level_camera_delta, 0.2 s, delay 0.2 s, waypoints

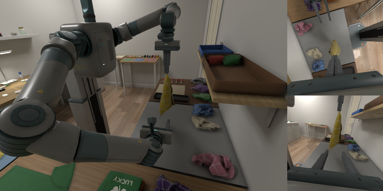R 68 442 557, 26 26 93, 96 0 -27, 57. L 121 247 777, -1 100 0, -92 -1 39, 1. Camera 1377, -2 46 89, 100 5 0

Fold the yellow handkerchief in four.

R508501518500501500495 L500500499500529499499
